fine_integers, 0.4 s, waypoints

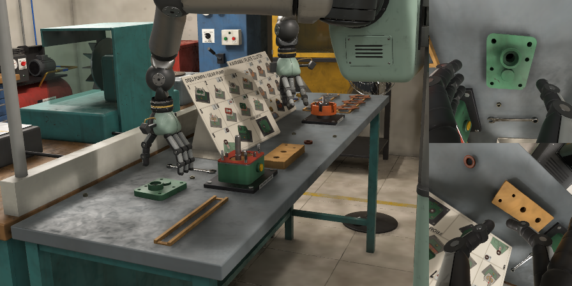R 406 -382 171, 0 0 -100, -64 77 1, 17, tips 0 -19 145, 23 102 129, 0 16 147, -23 102 130. L 585 111 81, 0 0 -100, 99 -11 0, 115, tips 0 67 145, 23 -66 146, 0 -66 146, -23 -66 146. Base. Camera -183 1358 511, 43 -87 -25, -90 -44 -4
40616,-38150,17075,10647,-29539,-85,1746,0,-1866,14510,2303,10227,12930,0,1650,14679,-2303,10229,12951,58499,11063,8117,-23416,-20919,-76,11549,0,6745,14451,2303,-6584,14644,0,-6574,14639,-2303,-6570,14643,0,0,0

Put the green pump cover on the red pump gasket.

40564,-38123,17111,10648,-29543,-85,1802,0,-1925,14505,2303,10236,12921,0,1732,14677,-2303,10157,12968,59976,11066,7362,-23441,-20963,-169,11565,0,6734,14453,2303,-6580,14636,0,-6572,14631,-2303,-6568,14634,2,14,4
